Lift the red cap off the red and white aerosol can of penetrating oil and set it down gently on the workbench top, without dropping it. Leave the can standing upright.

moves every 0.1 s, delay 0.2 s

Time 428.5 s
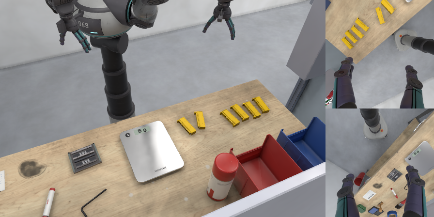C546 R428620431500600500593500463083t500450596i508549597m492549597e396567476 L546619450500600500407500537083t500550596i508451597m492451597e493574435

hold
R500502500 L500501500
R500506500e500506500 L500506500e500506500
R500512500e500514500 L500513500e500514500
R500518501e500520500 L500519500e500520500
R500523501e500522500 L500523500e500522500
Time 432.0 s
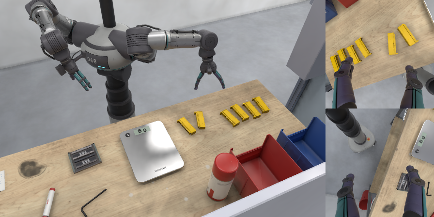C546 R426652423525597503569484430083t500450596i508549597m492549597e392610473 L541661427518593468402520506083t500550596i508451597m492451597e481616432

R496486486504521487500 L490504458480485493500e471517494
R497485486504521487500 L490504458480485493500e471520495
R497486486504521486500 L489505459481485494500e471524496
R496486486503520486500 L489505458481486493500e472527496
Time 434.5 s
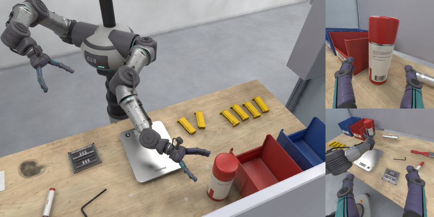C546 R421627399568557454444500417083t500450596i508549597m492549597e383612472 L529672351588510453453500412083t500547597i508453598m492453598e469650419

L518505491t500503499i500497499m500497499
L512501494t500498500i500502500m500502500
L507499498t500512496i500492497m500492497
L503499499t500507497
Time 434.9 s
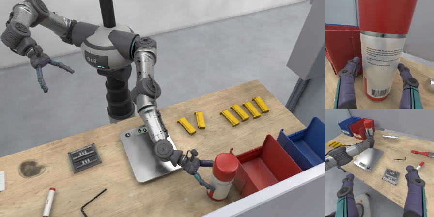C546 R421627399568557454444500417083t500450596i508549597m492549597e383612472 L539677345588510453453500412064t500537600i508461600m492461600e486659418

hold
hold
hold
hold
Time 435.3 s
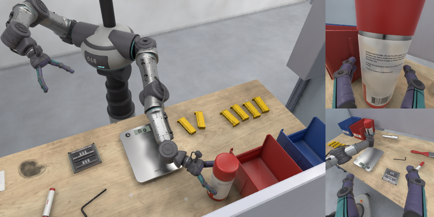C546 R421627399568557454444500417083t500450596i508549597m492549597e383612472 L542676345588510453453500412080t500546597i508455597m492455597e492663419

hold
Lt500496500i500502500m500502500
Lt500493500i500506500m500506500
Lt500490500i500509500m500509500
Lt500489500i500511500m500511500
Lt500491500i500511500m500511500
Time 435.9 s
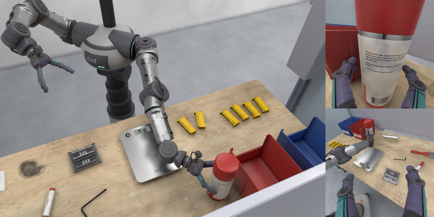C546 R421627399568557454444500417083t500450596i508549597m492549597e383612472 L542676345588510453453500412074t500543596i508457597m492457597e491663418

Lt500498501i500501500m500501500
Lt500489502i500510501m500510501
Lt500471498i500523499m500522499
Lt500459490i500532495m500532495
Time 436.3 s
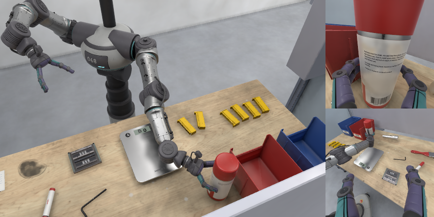C546 R421627399568557454444500417083t500450596i508549597m492549597e383612472 L541676345588510453453500412063t500538596i508464597m492464597e491663419

hold
L499498500t500458485i500534492m500534492
L497492501
L491486503
L481481508i500535491m500535491
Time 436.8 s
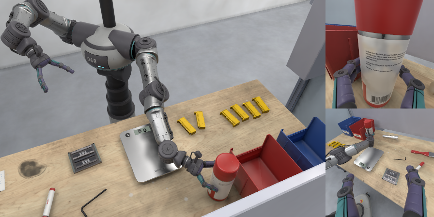C546 R421627399568557454444500417083t500450596i508549597m492549597e383612472 L541676345588510453453500412059t500536597i508466597m492466597e491663418

L473479513500501500500e450472502
L464480518500504500500e442476508
L458482522500507500500e440478517
L455486525500508500500e442487523
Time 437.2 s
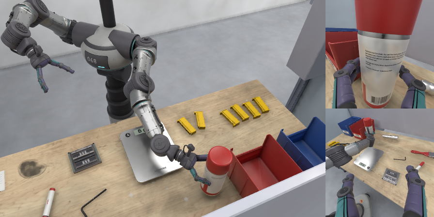C546 R422627399568558454444500417083t500450596i508549597m492549597e383612472 L534670347587510452452500412058t500536596i508466597m492466597e476651418

L455489525500508500500e448495526
L464492520500507500500e461498524
L474496514500505500500e475499518
L482499512e489485513
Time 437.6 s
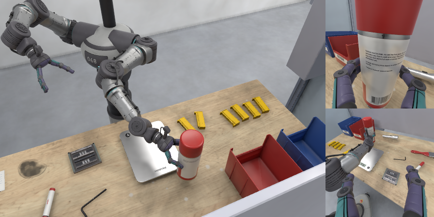C546 R421627399568558454444500417083t500450596i508549597m492549597e383612472 L515664357581510442442500419058t500536596i508466597m492466597e451645427

L481498510500503500500e498469512
L475495511500505500500e501463514
L465495516500507500500e502460519
L456496520500509499500e503460523
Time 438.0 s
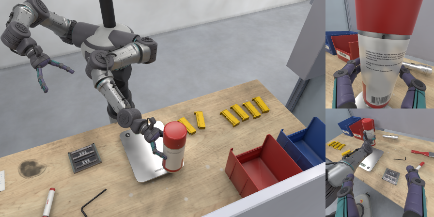C546 R421627399568557454444500417083t500450596i508549597m492549597e383612472 L505663362577510438437500422058t500536596i508466597m492466597e444639433

L451496522500511499500e504465524
L451496522500510500500e503473523
L452497522500509500500e503479521
L452499522500509500500e503484517
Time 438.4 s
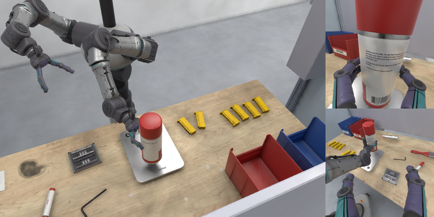C546 R421627399568557454444500417083t500450596i508549597m492549597e383612472 L487661370569510428428500431058t500536596i508466597m492466597e445623443

L452500522500509500500e504487513
L452501522501509500500e505490509
L452502521501509500500e505493504
L452503521500509500500e505497499
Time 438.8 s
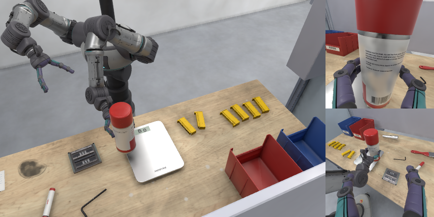C546 R421627399568557454444500417083t500450596i508549597m492549597e383612472 L466660379558509419419499442058t500536596i508466597m492466597e446615451

L452504520500509500500e503501494
L454504519501509500500e501505491
L461504516501508500500e500507489
L471504512501505500500e500508489
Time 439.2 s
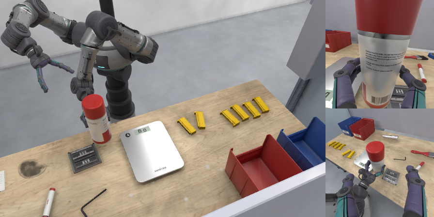C546 R421627399568557454444500417083t500450596i508549597m492549597e383612472 L444661388546509412411499454058t500536596i508466597m492466597e448613451

L482502507500503499500e500506491
L491501503500502500500e500504495
L497500501e500501498
Le500500499
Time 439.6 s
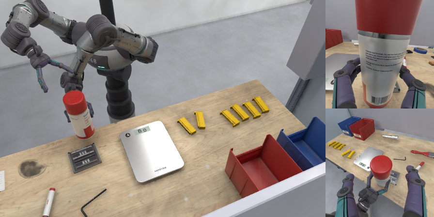C546 R421627399568557454444500417083t500450596i508549597m492549597e383612472 L431663393538510408407500462058t500536596i508466597m492466597e448616447

hold
hold
R507513494t500502500i500498500m500498500
R514525488t500507503i500495502m500495502
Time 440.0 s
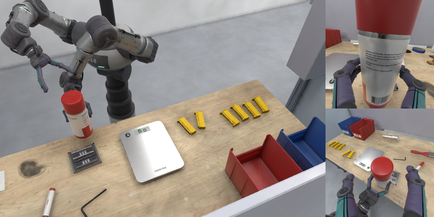C546 R421627399568557454444500417083t500450596i508549597m492549597e383612472 L430663393537510408407500463058t500536596i508466597m492466597e448616447

R516527488t500501500i500499500m500499500
R514523490t500505501i500496501m500496501
R511517493t500514502i500489502m500489502 L500499501
R509512495t500498499i500501499m500501499
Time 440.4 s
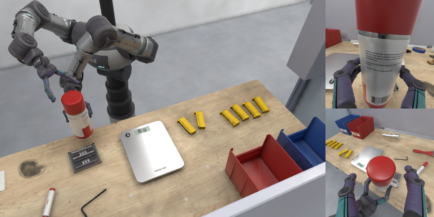C546 R426636395568558454444500417081t500454598i508546598m492546598e385615469 L430663393537510408407500463058t500536596i508466597m492466597e448616447

R505507497t500495498
R503504499
hold
hold
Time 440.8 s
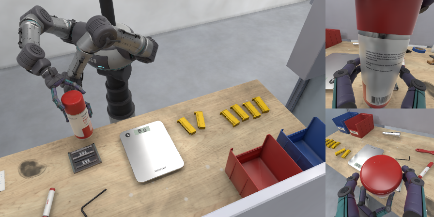C546 R430641392568557454444500417076t500456598i508544598m492544598e387618466 L430663393537510408407500463058t500536596i508466597m492466597e448616447

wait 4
R500499501
hold
hold
hold
Rt500504500i500497500m500497500
Rt500507500i500493500m500493500
Rt500510500i500490500m500490500
Rt500510500i500489500m500489500
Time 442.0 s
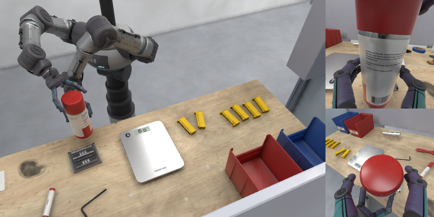C546 R430642392568557454444500417081t500454596i508546597m492546597e387618466 L430663393537510408407500463058t500536596i508466597m492466597e448616447

Rt500508500i500489500m500489500
Rt500506500i500501500m500501500
Rt500503502i500494501m500494501
Rt500520499i500481499m500481499
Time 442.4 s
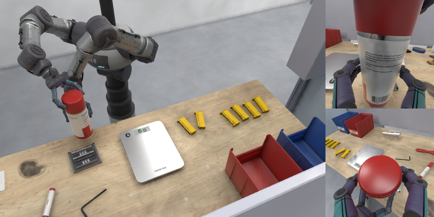C546 R430642392568557454444500417062t500463596i508536597m492537597e387618466 L430663393537510408407499463058t500536596i508466597m492466597e448616447

Rt500535493i500467495m500467495
Rt500539488i500466493m500466493
R501498500t500540486i500465491m500464491
R501496500t500541485i500465491
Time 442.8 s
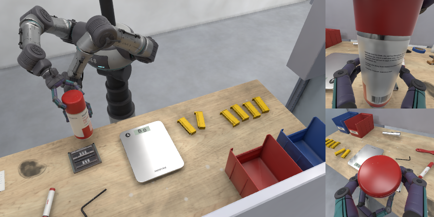C546 R430642392568557454444500417060t500464597i508535597m492536597e387618466 L430663393537510408407499463058t500536596i508466597m492466597e448616447

R500493500t500540486
R500490501i500464491
R500486501
R500484501
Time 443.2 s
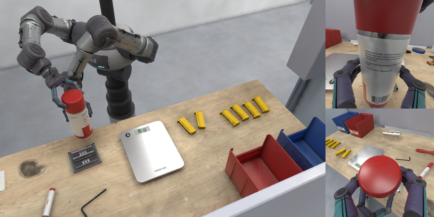C546 R430640392568558455444500417058t500465596i508535597m492535597e388618466 L430662393537510408407499463058t500536596i508466597m492466597e448616447

R500482500
R500481500
R500485501
R500493501
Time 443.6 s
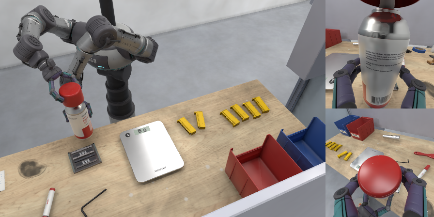C546 R430633392568557454444500417058t500465596i508535597m492535597e390617466 L430663393537510408407500463058t500536596i508466597m492466597e448616447

hold
hold
R493500496 L513497496500497500500e511499490
R485500492500501500500 L527496490500495500500e520497485
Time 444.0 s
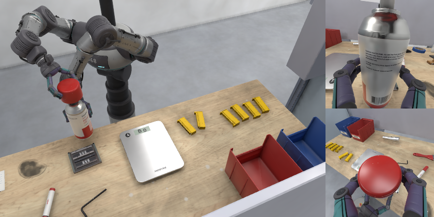C546 R430630392568558454444500417058t500465596i508535597m492535597e391617465 L430663393537510408407500463058t500536596i508466597m492466597e448616447

R479503489500502500500 L539496484500493500500e524495487
R474507487500503500500 L547495482500491500500
R473511487500503500500 L550495481500490499500
R475515487500503500500 L550496479499490499500
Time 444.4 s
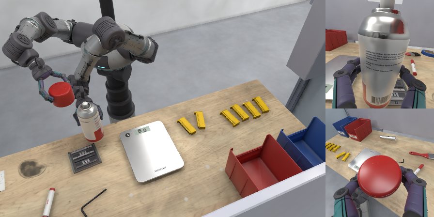C546 R423631389567557453443500418058t500465596i508535597m492535597e390621463 L443662388544510411411500455058t500536596i508466597m492466597e455615442

R477519488 L550497479499490500500
R480523490500502500500e496520491 L550498479500490500500
R482525491500503500500 L550499479500490500500
R484526491500503500500 L550499479500490500500
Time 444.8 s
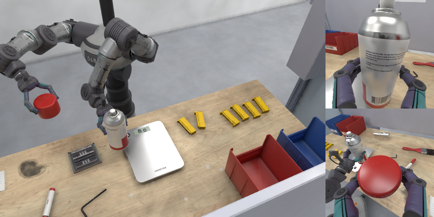C546 R412638383565557451440500420058t500465596i508535597m492535597e389631457 L465660379557509419418500442058t500536596i508466597m492466597e466613438

R485527492500503500500e487506500 L550499479500491500500
R486529494500503500500e484501502 L549501478500491500500
R489529495 L549502478500490500500
R490530495500502501500 L549503478499490500500
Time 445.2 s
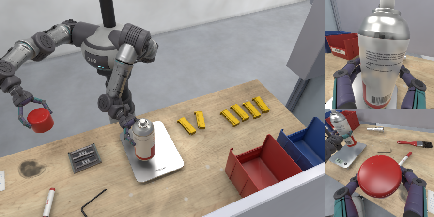C546 R406650379563557448436501423058t500465596i508535597m492535597e386637455 L487661370568510428427500431058t500536596i508466597m492466597e476615433

R492531496500503501500 L549504477499490500500
R493531497500503500500 L548505477500490500500
R494531498500503500500 L548506478500491500500
R496532498500503500500 L547508477500491500500
